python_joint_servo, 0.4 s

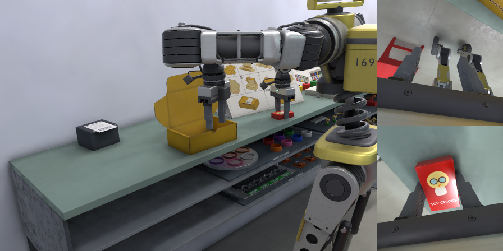R joints 67 76 -95 118 72 -69 -15, 334 -327 16, 0 0 -100, 87 -49 0, 48. L joints 102 58 -109 133 89 -79 73, 320 201 137, 0 0 -100, 0 -100 0, 60. Torso joints 466. Base. Camera -286 1100 487, 59 -74 -31, -80 -60 -7
right.servo_j([1.177, 1.325, -1.662, 2.060, 1.251, -1.201, -0.258])
right.gripper.move(0.048)
left.servo_j([1.777, 1.020, -1.899, 2.316, 1.546, -1.387, 1.281])
left.gripper.move(0.060)
torso.move(0.466)
base.move(0.000, 0.000, 0.000)

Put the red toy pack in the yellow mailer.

right.servo_j([1.236, 1.337, -1.603, 2.117, 1.315, -1.305, -0.197])
right.gripper.move(0.043)
left.servo_j([1.777, 1.019, -1.900, 2.314, 1.546, -1.386, 1.280])
